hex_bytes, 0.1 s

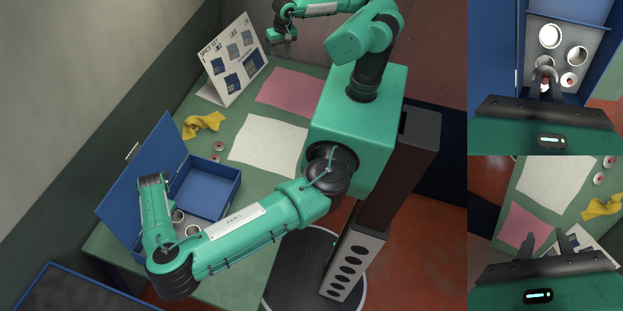R 176 915 1231, 0 100 -1, -95 0 -31, 44. L -248 1125 612, 0 100 -1, 93 -1 -37, 16. Base. Camera 2135, -1 78 62, 100 1 0

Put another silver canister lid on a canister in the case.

8008008008008008009A17FF801818800800800E81800800800
